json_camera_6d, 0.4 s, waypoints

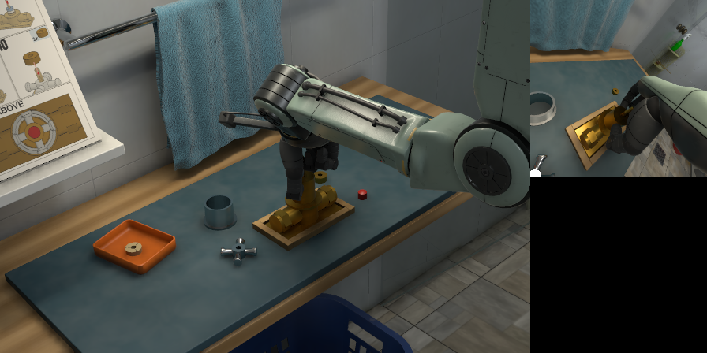R 67 17 1343, 5 85 53, 36 -51 78, 19, tips 22 29 129, 23 81 130, 8 53 77, -13 51 68. Camera 814, -6 -85 -53
{"arm": {"position": [0.067, 0.017, 1.343], "rotation": [-0.931, -0.151, 0.334, 0.362, -0.512, 0.779], "gripper": 0.019, "thumb": [0.022, 0.029, 0.129], "index": [0.023, 0.081, 0.130], "middle": [0.008, 0.053, 0.077], "ring": [-0.013, 0.051, 0.068]}}

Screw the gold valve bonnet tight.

{"arm": {"position": [0.066, 0.018, 1.342], "rotation": [-0.547, -0.416, 0.726, 0.835, -0.326, 0.443], "gripper": 0.004, "thumb": [0.024, 0.044, 0.124], "index": [0.025, 0.067, 0.125], "middle": [0.008, 0.053, 0.077], "ring": [-0.013, 0.051, 0.068]}}
